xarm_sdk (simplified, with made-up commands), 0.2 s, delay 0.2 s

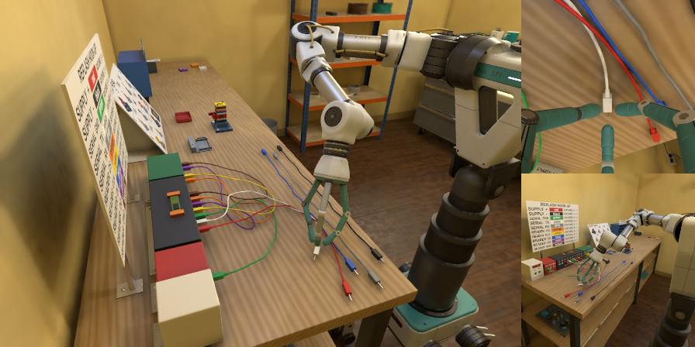R 519 28 37, 32 39 -86, -39 89 25, 20, tips 0 -16 200, 14 8 199, -14 8 199. Base. Camera 836 505 567, -28 -80 -53, -94 33 0
arm.set_servo_cartesian([518.7, 27.8, 37.0, 163.8, 25.8, -163.4])
arm.set_gripper_position(97)
arm.move_thumb(0.0, -16.4, 199.7)
arm.move_index(14.3, 8.2, 199.5)
arm.move_middle(-14.2, 7.7, 199.1)
base.move(0.0, 0.0, 0.0)

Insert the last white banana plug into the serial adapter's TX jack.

arm.set_servo_cartesian([520.0, 27.5, 17.4, 163.8, 25.8, -163.4])
arm.set_gripper_position(99)
arm.move_thumb(0.0, -17.0, 199.7)
arm.move_index(14.9, 8.3, 199.8)
arm.move_middle(-14.5, 7.7, 199.2)
base.move(0.2, 0.0, 0.0)
